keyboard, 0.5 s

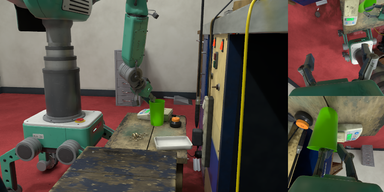R 32 298 1120, 39 71 59, -80 -4 59, 5. L -17 24 1345, 0 100 0, -16 0 -99, 116. Camera 779, 0 23 97, 100 0 0

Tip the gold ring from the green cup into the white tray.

R> r32 e1 j1 x5
